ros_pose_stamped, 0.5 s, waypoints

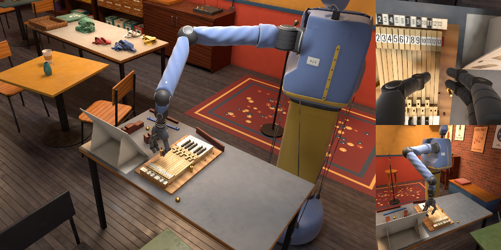R 700 -727 106, 2 -6 -100, -22 -97 5, 34, tips 0 -29 176, 15 27 178, -15 27 178. Base. Camera 1999 88 1293, -75 -37 -55, -45 89 2
pose: {position: {x: 0.7000, y: -0.7267, z: 0.1056}, orientation: {x: 0.993, y: -0.110, z: 0.011, w: 0.028}}
gripper: {position: 0.0341}
thumb: {thumb_x: 0.0000, thumb_y: -0.0292, thumb_z: 0.1763}
index: {index_x: 0.0152, index_y: 0.0273, index_z: 0.1782}
middle: {middle_x: -0.0152, middle_y: 0.0274, middle_z: 0.1779}
base: {forward: 0.0000, left: 0.0000, turn_left: 0.000}

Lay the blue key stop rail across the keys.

pose: {position: {x: 0.6218, y: -0.7747, z: 0.1383}, orientation: {x: 0.968, y: -0.250, z: 0.004, w: 0.023}}
gripper: {position: 0.0354}
thumb: {thumb_x: 0.0000, thumb_y: -0.0299, thumb_z: 0.1762}
index: {index_x: 0.0152, index_y: 0.0284, index_z: 0.1781}
middle: {middle_x: -0.0152, middle_y: 0.0283, middle_z: 0.1779}
base: {forward: 0.0000, left: 0.0001, turn_left: 0.000}
